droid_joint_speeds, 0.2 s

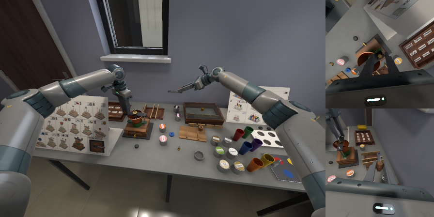R joints 84 26 -75 60 -66 53 -45, 854 -51 270, 32 75 -57, 92 -39 0, 27. L joints 88 43 -83 87 88 -96 -168, 673 305 185, 0 0 -100, 52 86 0, 38. Torso joints 706. Base. Camera 144 9 644, 78 8 -62, 10 -100 0

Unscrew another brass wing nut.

[0.00, 0.00, 0.00, 0.00, 0.00, 0.00, 0.00, 1.00, 0.00, 0.01, 0.00, 0.01, 0.00, 0.00, -0.01, 1.00, 0.000, 0.000, 0.000, 0.00]
